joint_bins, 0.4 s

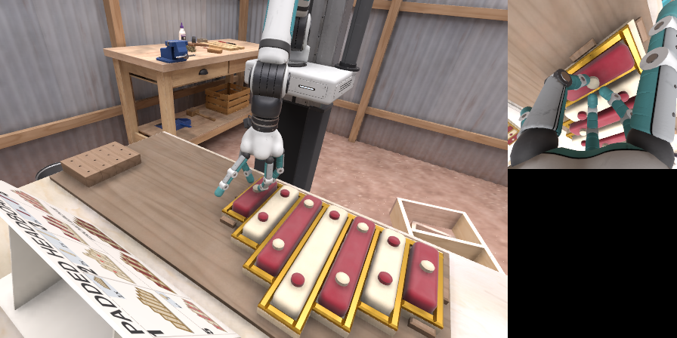R joints -22 34 118 0 28 -69, 484 169 93, 0 0 -100, 0 100 0, 24, tips 0 -20 146, 110 -36 132, 12 16 147, -12 17 147, -112 -36 130. Torso joints 718. Base. Camera 961 424 474, -73 -41 -54, -54 84 9

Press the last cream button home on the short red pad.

128 130 127 128 127 128 23 128 131 127 128 128 128 126 126 128 130 125 128 128 128 129 128 128 128 128
